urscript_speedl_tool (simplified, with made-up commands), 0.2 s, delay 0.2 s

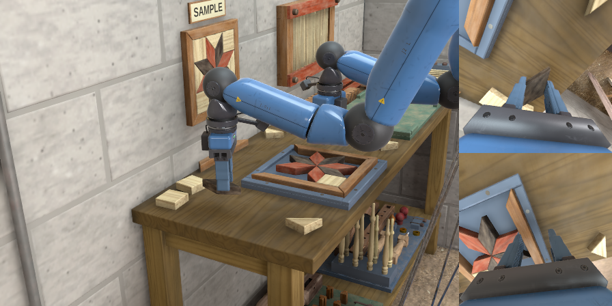R 251 515 1442, 0 100 0, 66 0 75, 52. L -31 509 1155, 0 100 0, -14 0 -99, 39. Base. Camera 580, -1 36 93, 100 4 0

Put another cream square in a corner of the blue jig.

right: speedl(in_tool([0.235, 0.080, -0.003, -0.03, 0.00, 1.29]), a=5)
right: rq_move(115)
left: speedl(in_tool([0.212, -0.124, 0.000, 0.02, 0.01, -1.20]), a=5)
left: rq_move(161)
set_base([0.000, 0.000, 0.00])
